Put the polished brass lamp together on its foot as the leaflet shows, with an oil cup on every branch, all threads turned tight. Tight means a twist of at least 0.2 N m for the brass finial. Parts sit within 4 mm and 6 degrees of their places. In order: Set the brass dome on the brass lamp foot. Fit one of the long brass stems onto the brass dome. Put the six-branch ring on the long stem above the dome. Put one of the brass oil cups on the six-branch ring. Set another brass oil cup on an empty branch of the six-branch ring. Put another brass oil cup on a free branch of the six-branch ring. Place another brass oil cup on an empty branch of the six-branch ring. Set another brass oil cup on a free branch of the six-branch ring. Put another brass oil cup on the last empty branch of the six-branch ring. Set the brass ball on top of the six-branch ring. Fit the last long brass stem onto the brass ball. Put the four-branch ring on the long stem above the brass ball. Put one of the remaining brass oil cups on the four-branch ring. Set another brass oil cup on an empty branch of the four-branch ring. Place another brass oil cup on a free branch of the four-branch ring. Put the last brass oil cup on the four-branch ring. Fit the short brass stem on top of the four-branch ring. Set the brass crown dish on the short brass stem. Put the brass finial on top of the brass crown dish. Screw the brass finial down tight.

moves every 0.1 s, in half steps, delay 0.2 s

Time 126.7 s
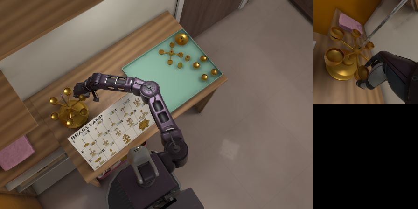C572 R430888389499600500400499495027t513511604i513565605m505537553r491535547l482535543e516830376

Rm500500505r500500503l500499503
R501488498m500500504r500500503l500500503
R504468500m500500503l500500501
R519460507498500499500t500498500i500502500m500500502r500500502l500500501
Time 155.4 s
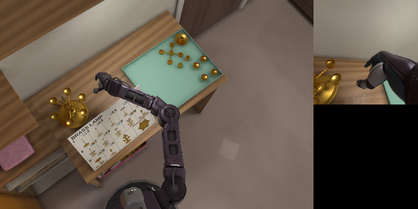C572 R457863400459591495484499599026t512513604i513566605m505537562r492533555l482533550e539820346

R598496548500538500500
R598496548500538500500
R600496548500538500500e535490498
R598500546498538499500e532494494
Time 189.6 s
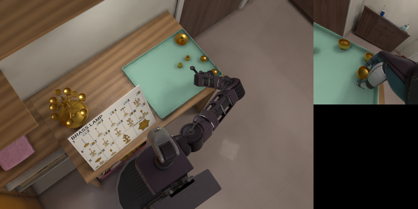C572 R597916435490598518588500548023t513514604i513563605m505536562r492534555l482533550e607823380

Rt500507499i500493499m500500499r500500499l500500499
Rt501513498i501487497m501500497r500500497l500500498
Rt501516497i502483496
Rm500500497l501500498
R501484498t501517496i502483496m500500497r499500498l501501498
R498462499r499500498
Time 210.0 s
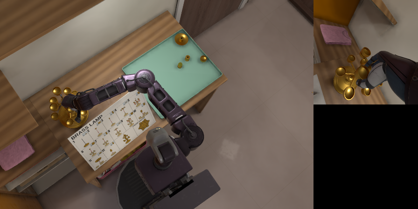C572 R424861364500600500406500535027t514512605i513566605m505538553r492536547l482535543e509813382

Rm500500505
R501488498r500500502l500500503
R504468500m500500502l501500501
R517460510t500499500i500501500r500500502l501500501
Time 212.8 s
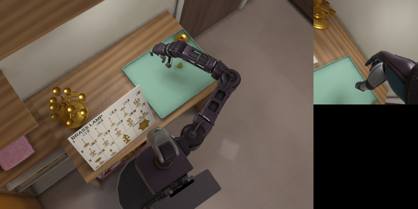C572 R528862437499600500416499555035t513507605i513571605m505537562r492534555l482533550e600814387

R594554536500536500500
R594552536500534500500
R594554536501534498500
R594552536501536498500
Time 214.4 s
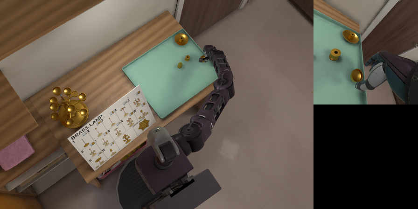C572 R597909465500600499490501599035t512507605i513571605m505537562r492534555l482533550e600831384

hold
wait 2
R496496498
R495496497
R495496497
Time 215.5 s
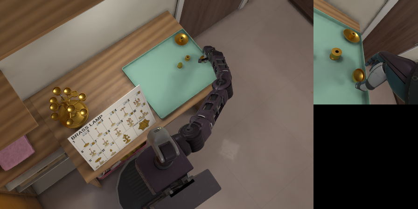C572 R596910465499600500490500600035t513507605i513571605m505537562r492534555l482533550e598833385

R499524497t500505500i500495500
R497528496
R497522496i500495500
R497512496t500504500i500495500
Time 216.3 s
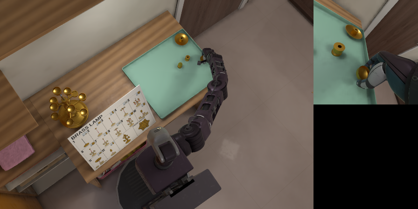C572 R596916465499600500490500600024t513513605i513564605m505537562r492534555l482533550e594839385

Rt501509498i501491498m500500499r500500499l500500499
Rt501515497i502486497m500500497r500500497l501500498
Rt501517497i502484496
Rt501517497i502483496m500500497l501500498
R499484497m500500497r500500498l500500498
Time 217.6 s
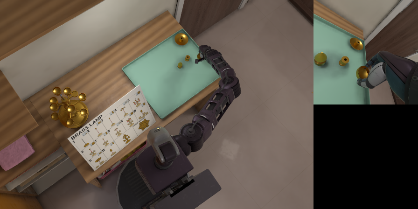C572 R587902461500600501482499598021t513515604i512561605m505537555r492534549l482533545e605822383

R398466454500476500500
R400466455499476502500
R398468454499476502500
R400468455500476500500r500501499l500501499
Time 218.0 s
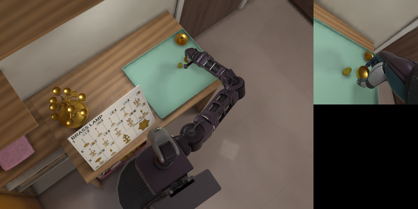C572 R567895451501600500465500594021t513516604i512561605m505538553r491535548l482534544e608819381

R400468455500476500500
R401468453498476499500e477492520
R402468456500474500500
R402466456499476502500
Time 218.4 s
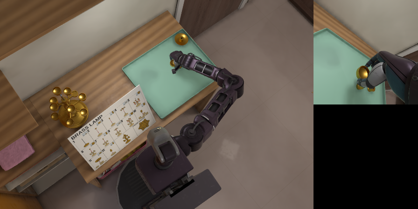C572 R543887440500600500448500585021t513516604i512561605m505538553r491536547l482535543e604818383

R402468454499476502500
R402468454500476500500
R402468456500476500500t500517497
R402468456498476499500e443492531
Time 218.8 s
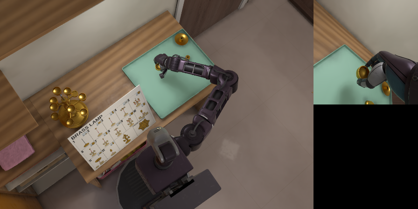C572 R526882432500600500436500576021t513516604i512561605m505538553r491536547l482535543e599817387

R401466453498476499500e439486531
R402466454500476500500
R402468454499476502500
R402466456499476502500
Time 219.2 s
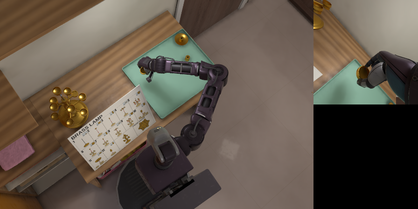C572 R503874421501600500422501562021t512516605i512561605m505538553r491536547l482535543e584815395

R402466456502476501500
R402466454502476501500e417484516
R402468454500476500500e417482512
R402468454500476500500e414484508
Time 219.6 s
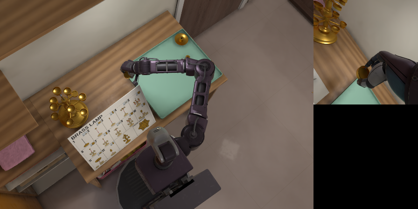C572 R485869413500600500413500550021t512516605i512561605m505538553r491536547l482535543e572814398

R402468454499476502500
R404466455499478502500
R402466454502478501500
R402466454502476501500e408480483
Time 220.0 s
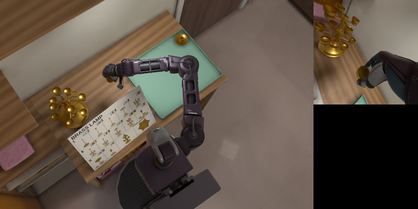C572 R465862404500600500406500534021t512516605i512561605m505538553r491536547l482535543e553811399

R402466454502476501500
R404468455499476502500
R407468454499478502500
R418480459502480501500
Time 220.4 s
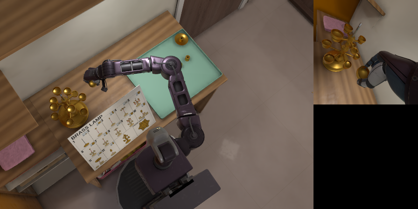C572 R444855395500600500402500517021t512516605i512561605m505538553r491536547l482535543e534808396

R434498466502484501500
R457518478502490501500
R478532490
R495532497499498502500
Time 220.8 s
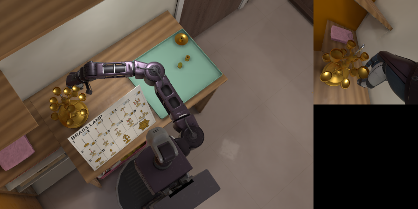C572 R427852386501600500400501503021t512516605i512561605m505538553r491536547l482535543e517808388

R501516498
hold
hold
hold
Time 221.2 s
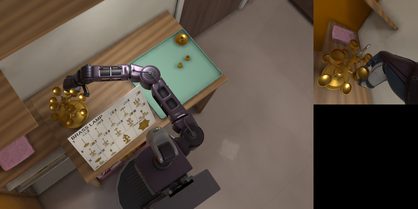C572 R424858385500600499400500500021t512516605i512561605m505538553r491536547l482535543e514812386

hold
R501500498
R503500499
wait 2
Rt500517496
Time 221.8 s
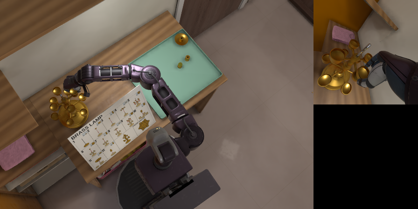C572 R425858385500600499400500500021t512516605i512561605m505538553r491536547l482535543e515812387

hold
R500500496
R501504494
R502510492
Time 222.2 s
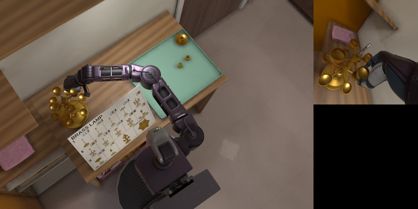C572 R425858385500600499400500500021t512516605i512561605m505538553r491536547l482535543e515812387

R501512494
R499514497t500513497i502487497e496502498
R499512497t500504499i501496499
R499508497t500499500i500501500
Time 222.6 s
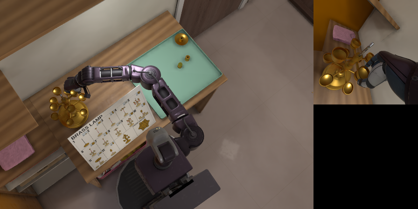C572 R425860384500600499400500500021t511516605i512561605m505538553r491536547l482535543e515813387

Rt500497500i499503500
Rt500495500i499505500
Rt501492500i500509500m500499504r500500503l500500502
Rt501495500i500507500m500500505r500499503l500499503
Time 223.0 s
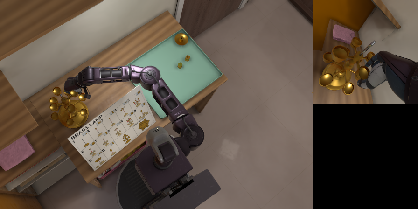C572 R425861384500600499400500500026t511512604i512565605m505538553r491536547l482535543e515814386

Rt501498500i501503500m500500505r500498506l501498505
Rm500500505r500500504l500499503
R503488499m500499504r500500503l500500503
R504468500501502498500m500499504r500500502l500500501
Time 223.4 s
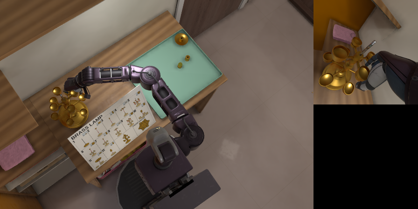C572 R425862384500600499400500500034t512508604i513571605m505537559r492534552l482533547e515814386

R517462506500506500500t501505500i500495500m500500502r500499503l501499502
R536470517497514501500
R561484531496522500500t500505500i500495500
R582494541494528499500t500501500i500498500e582482537
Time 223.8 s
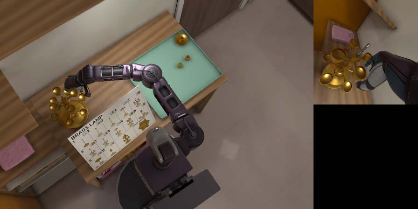C572 R428856386500600499400500505028t513511604i513567605m505537562r492534555l482532549e519810389

R595498547493532501500t500507499i500493499m500500499r500500499
R599498552492534503500t500502500i500497500m499500500r500501500
R599500552492534503500t501509499i501491499m500500499r500500499l500501499
R599506549493534501500t500498500i500503500m500500501r500500501l500501500
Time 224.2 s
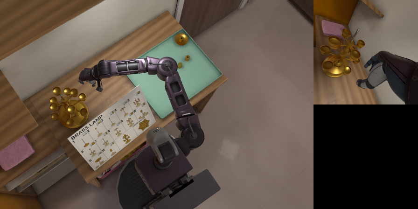C572 R447855397497600494404499527020t513516604i513561605m505537562r492534555l482532550e538808397

R595512547493534501500
R595516547492534503500l500500501e591506503
R595520547492534503500e592504497
R597524548492536503500
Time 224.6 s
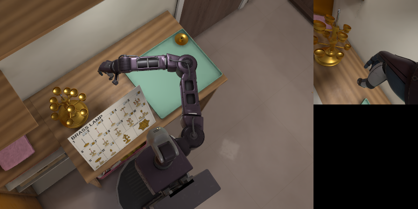C572 R467857408493599490414499550023t513515604i513564605m505537563r492534556l482533550e558809399

R595528547494536504500
R593530546496534505500
R591534545496534505500
R590538545496534505500
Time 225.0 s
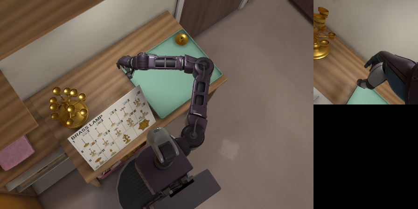C572 R485862417488598488427500569023t513514604i513564605m505537563r492534556l482533550e572811398

R591540545496534505500
R593540546496534505500e561506474
R591538545497534507500
R590538545497534507500
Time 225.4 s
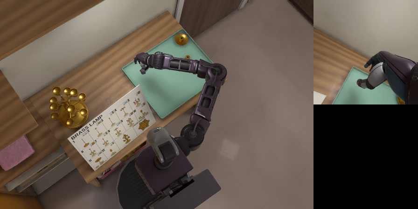C572 R504870427481597488446500584024t513514604i513564605m505537563r492534556l482533550e587816394

R590540545497534505500
R591540545499534506500
R591540545498534508500
R591540545498534508500
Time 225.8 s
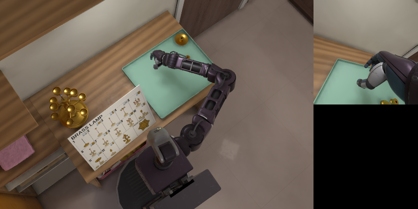C572 R525880439472596492471500596024t513514604i513564605m505537563r492534556l482533550e600818387

R590538545499534506500
R590538543501536507500
R590540543501536507500e508506493
R590540543501534507500
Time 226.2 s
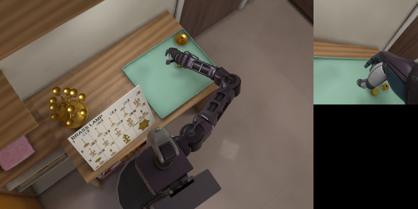C572 R542887448466594497493500600024t513514604i513564605m505537563r492534556l482533550e604820384

R590540545502534505500
R590542545502534505500
R582544541502532505500
R570550535502528505500
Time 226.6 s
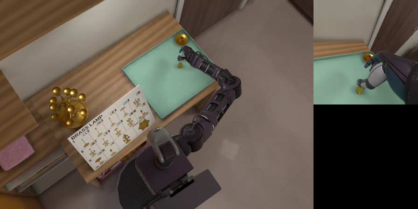C572 R563897460461592508521500598024t513514604i513564605m505537563r492534556l482533550e604823383

R549550523503520504500
R522546510
R504534502
hold
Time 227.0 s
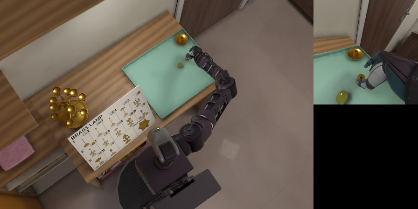C572 R574906465460591514534500594024t513514604i513564605m505537563r492534556l482533550e601828384

hold
hold
hold
hold
hold
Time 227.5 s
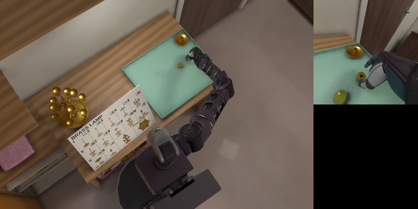C572 R574909466460591514534500594024t513514604i513564605m505537563r492534556l482533550e599831385

hold
R496498498
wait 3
R497516496
R495532496t500505500i500496500
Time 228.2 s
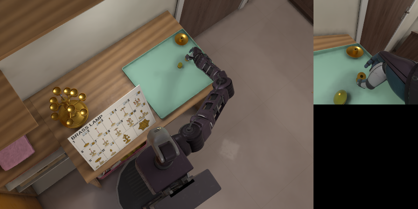C572 R573909466460591514534500594024t513514604i513564605m505537563r492534556l482533550e599831385

R495536496
R499530497
R500518496t500503500i500497500
Rt500503500i500497500
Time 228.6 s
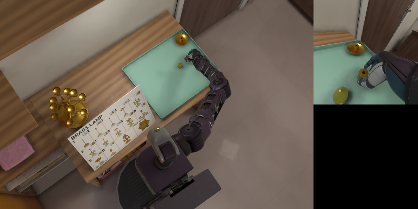C572 R573915465460591514534500594018t513518604i513561605m505537563r492534556l482533550e596834385

Ri500497500
Rt500503500i500497500
Rt500503500i500497500
Ri500497500
Rt500499500i500501500
Rt500505499i500495499m500500499r500500499l500500499
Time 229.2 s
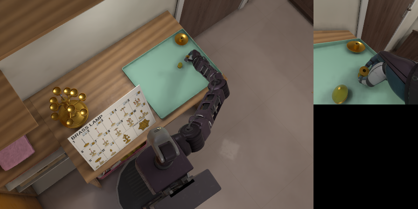C572 R573917465460591514534500594012t513522604i513557605m505537563r492534556l482533550e595836385

Rt501512497i502489497m500500497r500500497l500500498
R499484497t501516496i502485496l501500498
R499460497m500500497l501500498
R486438491i501486496m500500497r500500498l501501498e532454493
R466422479500496500500t502515495i502485495r500500498
R445420467500492500500i502485495m500500497r500500498l500500498
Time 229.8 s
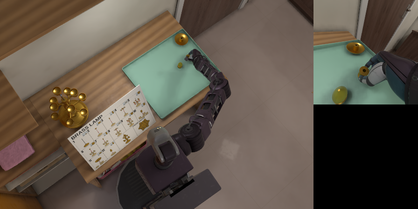C572 R573914465461591514534500594008t512525604i514555605m505537560r492534553l482533548e597834385

R426428456500488500500r500500498l500500498
R414434453500486500500
R410436451499486502500t502514496m500500498r500500498l500500498
R410436451499486502500
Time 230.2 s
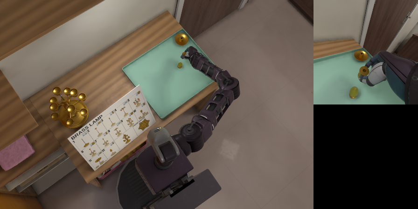C572 R563898460460591513530500595008t512525604i513555605m505537556r492534551l482534546e605825382

R410436451500486500500
R410438451498486499500m500501498r500501498l500501499
R410438451497486501500
R410436453499486502500
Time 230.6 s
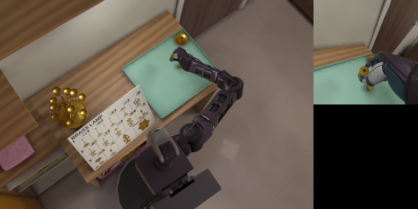C572 R545885450459591510521499598008t512525604i513555605m505537554r492534549l482534544e607821381

R412436452500486500500e477488520
R412436452500486500500e468488525
R412436452500486500500t503515495r499501499e463488527
R410436451500486500500
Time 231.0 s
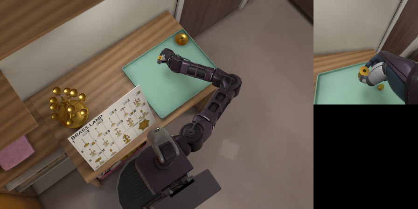C572 R527872439458591505512500599009t512525604i513555605m505538553r492535548l482535543e603819384

R412438452500486500500
R412438452500486500500
R414438453498486499500
R412436452500486500500e433468530
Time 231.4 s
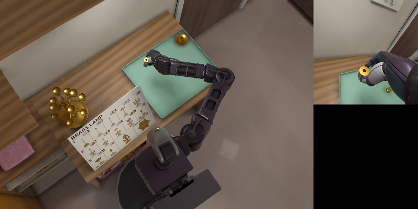C572 R509859429458591501502499600009t513525604i513555605m505538553r491535547l482535543e594817390

R412436452500488500500
R410440451499488502500
R409446448499486502500
R406452447500486500500e419388504
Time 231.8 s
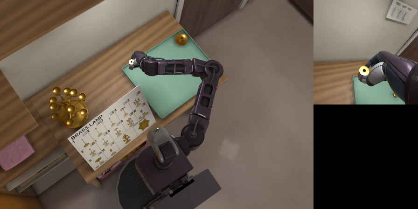C572 R491846419458591497493500600009t513525604i513555605m505538553r491535547l482535543e579812396

R404458446500486500500e416362491
R407460449502488501500e415398484
R402470445500488500500e407454487
R400480446500488500500e407478487
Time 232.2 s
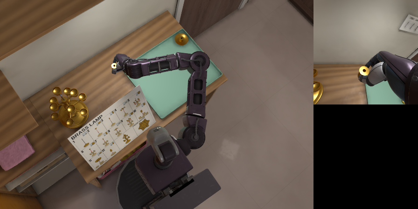C572 R471836408458591493483500598009t513525604i513555605m505538553r491535547l482535543e561795398

R399490443500486500500e404492483
R398496440502486501500e404500479
R399498441502486501500e405502472
R399498443499488502500e408502465
